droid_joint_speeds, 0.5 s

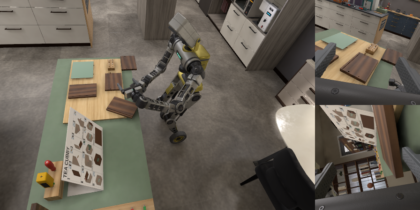R joints 19 -3 -44 93 3 -23 -81, 507 149 937, 73 68 -7, -5 -5 -100, 110. L joints 54 36 -17 70 -62 78 -60, 574 197 1136, 25 -97 -7, -97 -25 0, 100. Torso joints 401. Base. Camera 736 1092 2019, -27 -58 -77, -95 30 11

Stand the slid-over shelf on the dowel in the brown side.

[0.04, -0.04, 0.00, -0.12, -0.01, 0.07, 0.00, 0.00, 0.00, 0.00, 0.00, 0.00, 0.00, 0.00, 0.00, 0.09, 0.000, 0.000, 0.000, 0.000]
